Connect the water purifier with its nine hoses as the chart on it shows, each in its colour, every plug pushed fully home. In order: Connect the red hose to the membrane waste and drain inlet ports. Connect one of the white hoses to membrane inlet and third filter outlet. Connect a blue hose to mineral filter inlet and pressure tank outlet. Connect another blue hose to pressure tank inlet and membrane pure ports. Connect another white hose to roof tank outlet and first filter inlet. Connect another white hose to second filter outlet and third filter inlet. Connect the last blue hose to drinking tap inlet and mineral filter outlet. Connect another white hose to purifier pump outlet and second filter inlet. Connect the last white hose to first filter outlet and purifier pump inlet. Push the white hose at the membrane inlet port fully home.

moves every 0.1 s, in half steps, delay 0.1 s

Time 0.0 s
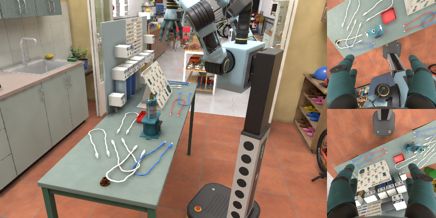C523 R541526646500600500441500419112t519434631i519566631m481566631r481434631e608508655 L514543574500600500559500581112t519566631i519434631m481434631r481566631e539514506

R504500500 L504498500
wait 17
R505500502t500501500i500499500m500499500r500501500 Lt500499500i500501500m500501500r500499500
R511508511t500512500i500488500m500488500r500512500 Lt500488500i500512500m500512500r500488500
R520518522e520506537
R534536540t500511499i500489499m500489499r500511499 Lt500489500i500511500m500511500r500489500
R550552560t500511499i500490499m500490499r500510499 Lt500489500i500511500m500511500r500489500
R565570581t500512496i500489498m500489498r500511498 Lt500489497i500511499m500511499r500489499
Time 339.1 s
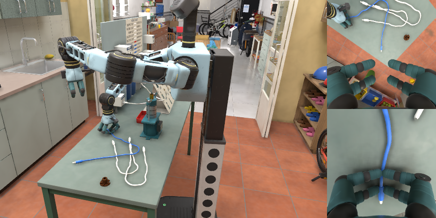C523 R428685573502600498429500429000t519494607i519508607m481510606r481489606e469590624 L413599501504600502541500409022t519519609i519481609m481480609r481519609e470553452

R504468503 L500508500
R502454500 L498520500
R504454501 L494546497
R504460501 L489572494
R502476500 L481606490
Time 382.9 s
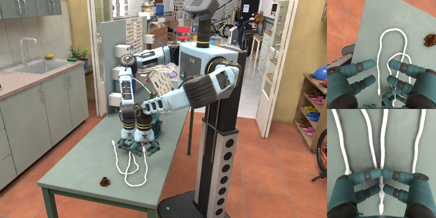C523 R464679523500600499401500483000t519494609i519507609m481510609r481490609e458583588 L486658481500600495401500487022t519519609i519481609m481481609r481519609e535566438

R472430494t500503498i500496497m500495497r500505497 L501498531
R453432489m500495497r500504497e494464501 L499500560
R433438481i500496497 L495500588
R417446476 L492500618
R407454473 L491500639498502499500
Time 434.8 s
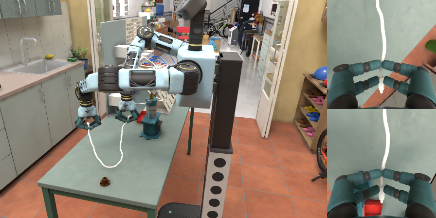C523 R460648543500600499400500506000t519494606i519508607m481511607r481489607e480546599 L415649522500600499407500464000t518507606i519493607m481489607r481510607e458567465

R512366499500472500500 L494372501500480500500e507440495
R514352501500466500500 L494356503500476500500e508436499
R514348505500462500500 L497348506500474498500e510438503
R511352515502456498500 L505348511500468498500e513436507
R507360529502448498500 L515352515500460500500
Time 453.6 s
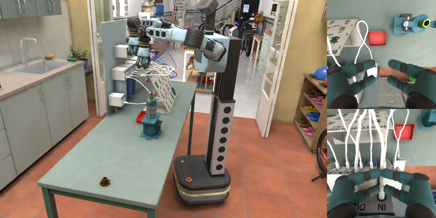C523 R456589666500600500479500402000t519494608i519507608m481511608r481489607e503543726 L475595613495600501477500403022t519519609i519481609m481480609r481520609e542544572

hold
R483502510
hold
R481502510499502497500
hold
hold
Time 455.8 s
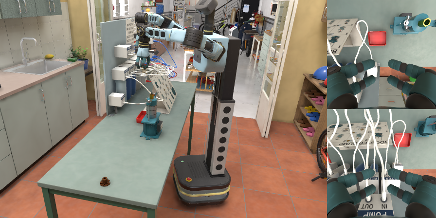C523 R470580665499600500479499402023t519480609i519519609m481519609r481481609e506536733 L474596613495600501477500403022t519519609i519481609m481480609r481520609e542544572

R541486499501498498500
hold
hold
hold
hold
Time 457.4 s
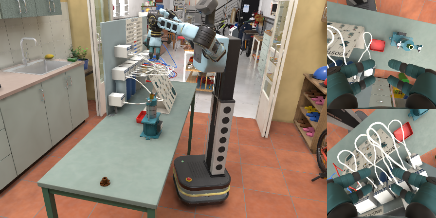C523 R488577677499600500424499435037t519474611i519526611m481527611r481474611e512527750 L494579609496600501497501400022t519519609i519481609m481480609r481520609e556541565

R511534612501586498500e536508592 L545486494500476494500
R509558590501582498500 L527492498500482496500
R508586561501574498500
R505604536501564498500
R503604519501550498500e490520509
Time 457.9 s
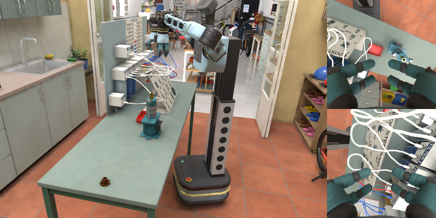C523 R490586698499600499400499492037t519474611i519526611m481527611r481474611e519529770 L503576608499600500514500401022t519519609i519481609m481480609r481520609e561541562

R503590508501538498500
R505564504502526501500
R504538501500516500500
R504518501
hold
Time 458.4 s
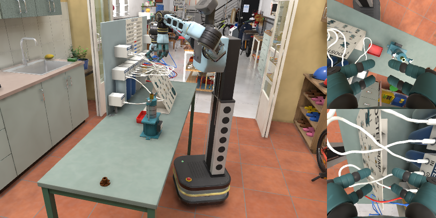C523 R490603700500600500402500520037t519474611i519526611m481527611r481474611e517532770 L503576608500600500514500401022t519519609i519481609m481480609r481520609e561541562

hold
hold
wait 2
L504500500
R503498499
hold
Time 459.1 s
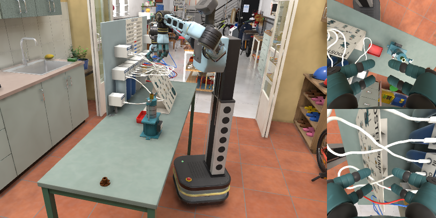C523 R490604701500600500402501521037t519474611i519526611m481527611r481474611e517532771 L503576608500600500514500401022t519519609i519481609m481480609r481520609e561541562

hold
R502500501 L502498501
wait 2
R502510501
R502522501501498503500
R504542500
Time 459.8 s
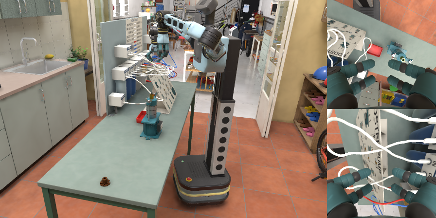C523 R490605700500600500402501521037t519474611i519526611m481527611r481474611e517532770 L503576607500600500514500401022t519519609i519481609m481480609r481520609e561541562

R507558499500496500500
R509566499500496500500
R511568500e482516486
R512560498
R513550499
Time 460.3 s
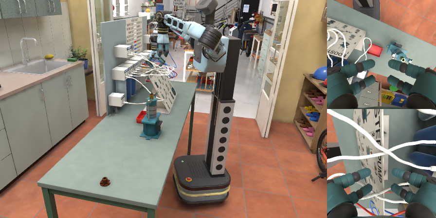C523 R491618700500600500402500519037t519474611i519526611m481527611r481474611e512536768 L503576607500600500514500401022t519519609i519481609m481480609r481520609e561541562

R512534498
R508524501
hold
R504506501
hold
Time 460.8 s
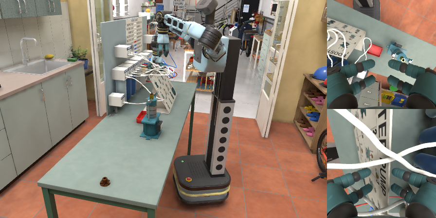C523 R492624699500600500402500519037t519474611i519526611m481527611r481474611e511538767 L503576607500600500514500401022t519519609i519481609m481480609r481520609e561541562

Rt500503498i500497498m500497498r500503498
hold
Rm500496499r500504499
Rt500504499i500496499m500496499r500505499
Rt500505500i500495500m500495500r500505500
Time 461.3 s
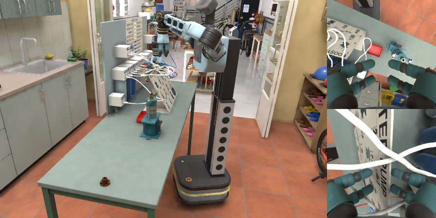C523 R492625699500600500402500519031t519476609i519524609m481523609r481477609e511538767 L503576607500600500514500401022t519519609i519481609m481480609r481520609e561541562

Rt500505500i500495500m500495500r500505500
Rt500505500i500495500m500495500r500505500
Rt500505500i500495500m500495500r500505500
Rt500505500i500495500m500495500r500505500
Rt500505500i500495500m500495500r500505500
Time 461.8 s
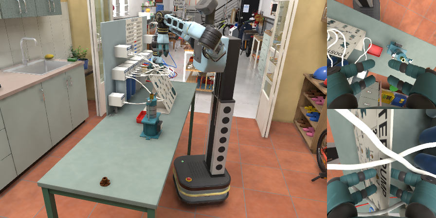C523 R492625699500600500402500519016t519484609i519517609m481516609r481484609e511538767 L503576607500600500514500401022t519519609i519481609m481480609r481520609e561541562

Rt500505500i500495500m500495500r500505500
Rt500505500i500495500m500495500r500505500
Rt500505500i500495500m500499500r500505500
Rt500505500i500495500m500501500r500505500
Rt500499500i500501500r500505500
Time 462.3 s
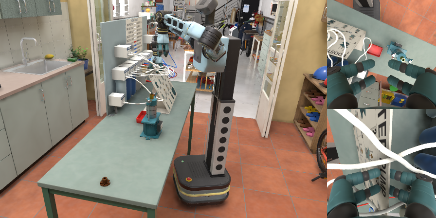C523 R492625699500600500402500519003t519491609i519511610m481512610r481491609e511538767 L503576607500600500514500401022t519519609i519481609m481480609r481520609e561541562

Rt500499499i500501499r500505500
Rt500501499i500498498m500499499r500500499
Rt500505497i500491494m500492495r500505495
Rt500509495i500485490m500487491r500511491
Rt500510492i500483486m500484487r500514487
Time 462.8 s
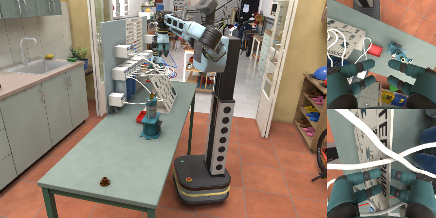C523 R492625699500600500402500519002t519493608i519510610m481511609r481493608e511538767 L503576607500600500514500401022t519519609i519481609m481480609r481520609e561541562

Rr500514488
R501498503t500509493m500486488
R498496506501498503500
R496496509
R492498514
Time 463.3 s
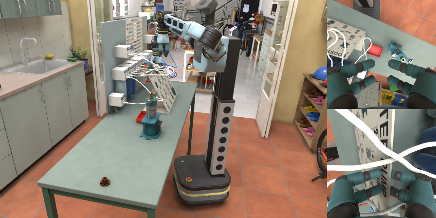C523 R492625700501600500402501519000t519493608i519510610m481511609r481493608e511538767 L503576607500600500514500401022t519519609i519481609m481480609r481520609e561541562

R487498521499500502500e504518523
R483498527499502502500e505524530
R478498534
R475498540501502503500
R475500540501502503500
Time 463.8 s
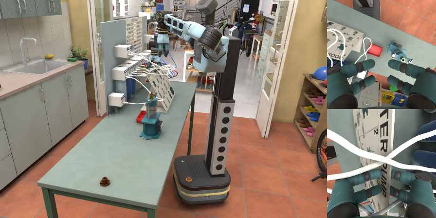C523 R489624705501600500402501519000t519494608i519510610m481510609r481493608e512541771 L503576607500600500514500401022t519519609i519481609m481480609r481520609e561541562

R476500538e509524532
R478498534501502503500e508526529
R482498529
R487498523
R489500517
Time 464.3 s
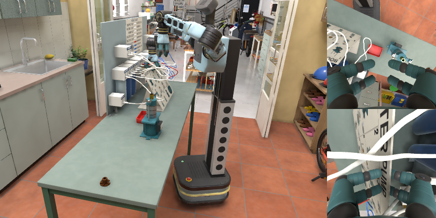C523 R484624711501600500402501521000t519494608i519510610m481510609r481493608e514546778 L503576607500600500514500401022t519519609i519481609m481480609r481520609e561541562

R491498512t500506495i500487489m500489490r500511491
Rt500496500i500498496m500499497r500500498
Rt500485503i500512500m500511501r500486502
Rt500484503i500517501m500516502r500481502
R503498503499500502500t500484503i500517502m500518503r500481503
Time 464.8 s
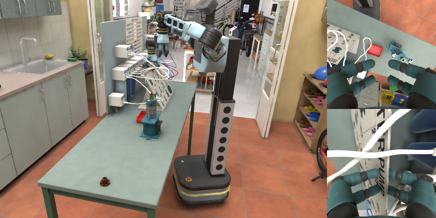C523 R482624713500600500402500521013t519485609i519514609m481514608r481487609e515546779 L503576607500600500514500401022t519519609i519481609m481480609r481520609e561541562

R504500501i500509501m500516502r500489501
Rm500512502r500496501
Rt500499500m500509501
R497492501
R495474502m500508501
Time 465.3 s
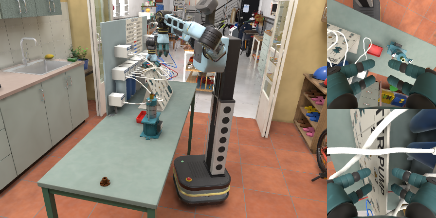C523 R483624713499600500402499521037t519473611i519526610m481526611r481473611e515546779 L503576607500600500514500401022t519519609i519481609m481480609r481520609e561541562

R490458503
R490450504
R492440503t500503498i500496499m500495498r500503498
R497428503m500492498
R501414503t500503499m500492498e515470500
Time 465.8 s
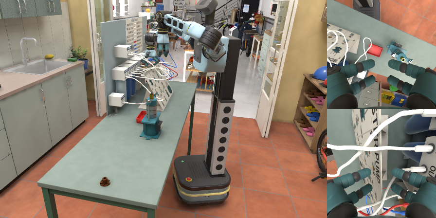C523 R480615714500600500402500521034t519475610i519525610m481526611r481474610e516544780 L503576607500600500514500401022t519519609i519481609m481480609r481520609e561541562

R502408501t500504499i500495499m500498498r500503499
R503422499t500505499m500498499r500504499
R503452499t500502500i500499500r500503500
Rt500502499i500496498m500494498r500505498
Rt500501500i500499500m500499500r500503500
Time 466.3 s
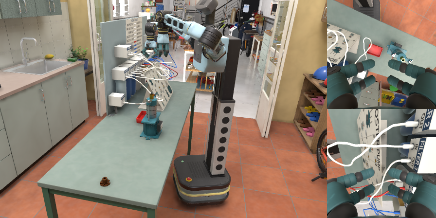C523 R480599714499600500402500521024t519480609i519520609m481520609r481479609e519539780 L503576607500600500514500401022t519519609i519481609m481480609r481520609e561541562

Rt500504498i500494497m500495497r500505497
Rt500501501i500501501m500501501r500500501
R504500501
hold
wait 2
R504486501m500501500
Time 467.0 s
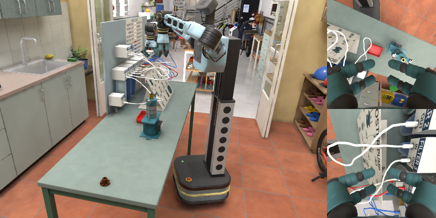C523 R480599714500600500402500521022t519481609i519519609m481518609r481481609e519539780 L503576607500600500514500401022t519519609i519481609m481480609r481520609e561541562

R507468499
R517444494
R532422485
R553400476e519458486
R571386468e523450481
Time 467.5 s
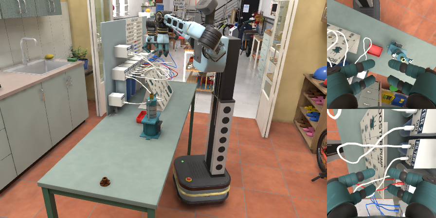C523 R484589712499600500402499521022t519481609i519519609m481519609r481481609e521537780 L503576608500600500514500401022t519519609i519481609m481480609r481520609e561541562

R589380460e527444476
R597380457e526444472
R594392458
R583408464
R562432473
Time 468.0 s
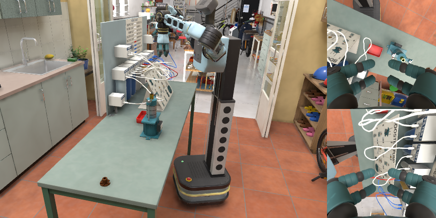C523 R501565704499600500402499521022t519481609i519519609m481519609r481481609e527525775 L503576607500600500514500401022t519519609i519481609m481480609r481520609e561541562

R544454481
R525474491
hold
R506496500501500498500
hold
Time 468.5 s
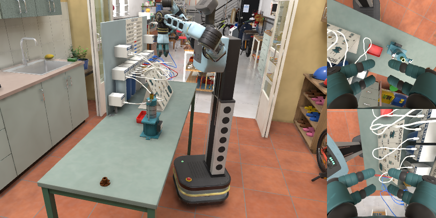C523 R509557700499600500402500521022t519481609i519519609m481519609r481481609e529521772 L503576607500600500514500401022t519519609i519481609m481480609r481520609e561541562

hold
hold
Rt500491503i500509503m500509503r500491503 Lt500509503i500491503m500491503r500509503
Rt500479514i500522517m500522517r500478517 Lt500520515i500477518m500478518r500522518
Rt500470520i500531521m500532521r500468521 Lt500530520i500466521m500466521r500534521
Rt500462516i500539516m500539516r500461516 Lt500538516i500464517m500465517r500535517
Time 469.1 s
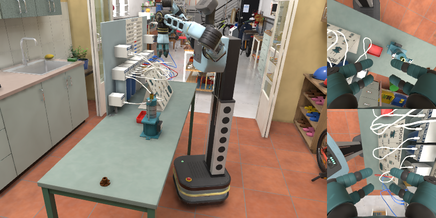C523 R509557700500600500402500521039t519472615i519527615m481527615r481473615e529521772 L503576607500600500514500401039t519528615i519473615m481473615r481527615e561541562

hold
Rm500516502 Li500484501m500484501r500516501
Rt500496500r500494500
hold
Li500499500r500501500
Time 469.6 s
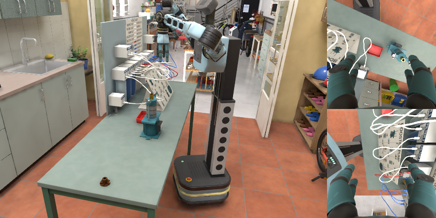C523 R509557700500600500402500521112t518434631i519566631m481566631r481435631e529521772 L503576607500600500514500401112t519566631i519435631m481435631r481565631e561541562

hold
hold
hold
hold
hold
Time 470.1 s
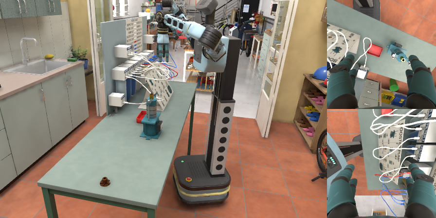C523 R509557700500600500402500521112t518434631i519566631m481566631r481434631e529521772 L503576607500600500514500401112t519566631i519434631m481434631r481566631e561541562

hold
hold
hold
hold
hold
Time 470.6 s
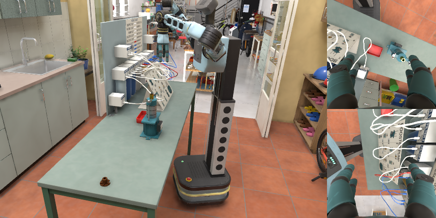C523 R509557700500600500402500521112t518434631i519566631m481566631r481434631e529521772 L503576607500600500514500401112t519566631i519434631m481434631r481566631e561541562

done
